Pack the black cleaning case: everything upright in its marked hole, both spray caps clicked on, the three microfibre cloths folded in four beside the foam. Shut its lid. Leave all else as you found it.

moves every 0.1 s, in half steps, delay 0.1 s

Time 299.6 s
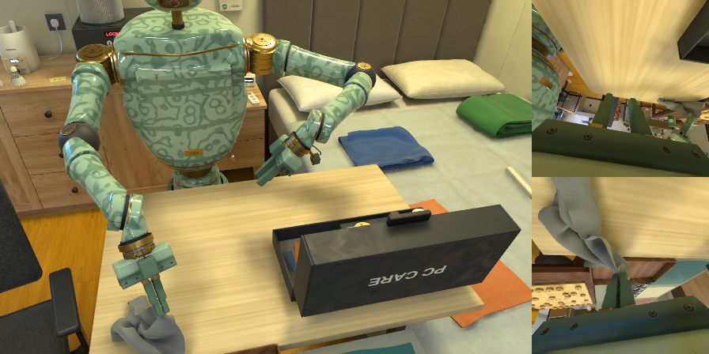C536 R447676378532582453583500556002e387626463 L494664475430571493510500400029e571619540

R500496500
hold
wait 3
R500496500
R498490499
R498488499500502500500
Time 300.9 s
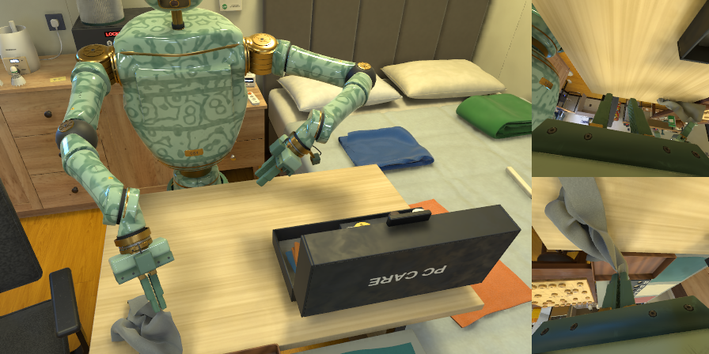C536 R446672378531582452583500555002e387623463 L494664475430571493510500400029e571619540

R498488499
R500488500
R498488499
R498488499
R498486499500502500500
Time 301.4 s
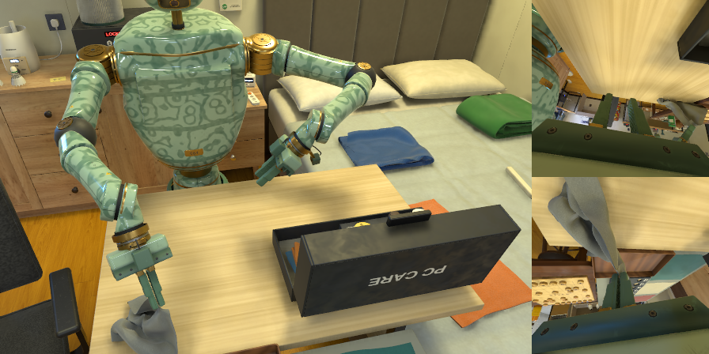C536 R446669377531582452583500555002e387622462 L494664475430571493510500400029e571619540

R498486499
R498488499
R498488499
R498488499
R498488499
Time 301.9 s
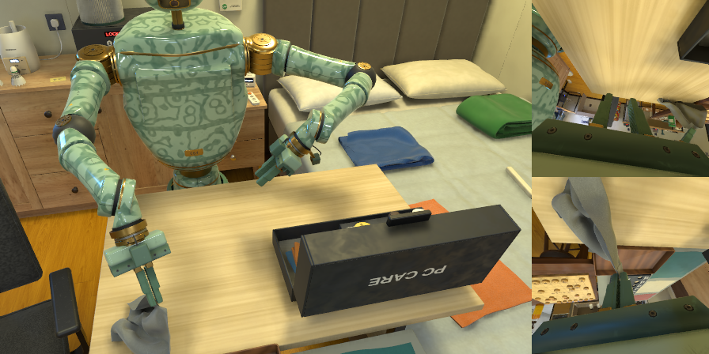C536 R445666377531582452584500554002e387620462 L494664475430571493510500400029e571619540

R498488499
R498488501
R498486501
R498486499
R498488499
